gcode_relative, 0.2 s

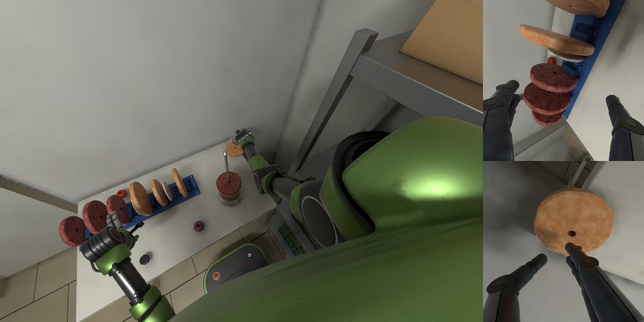R 765 -356 73, 46 17 -87, -55 82 -13, 27, tips 0 -34 145, 12 11 156, -12 11 155. L 478 335 182, 74 22 -64, -61 -18 -77, 126, tips 0 75 145, 12 -74 147, -12 -74 147. Base. Head -29 56. Camera 96 -35 921, 49 -27 -83, -48 -88 0

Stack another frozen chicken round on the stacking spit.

T1 G91 G1 X0.0 Y0.0 Z0.0 A0.0 B0.0 C0.0 S26.9
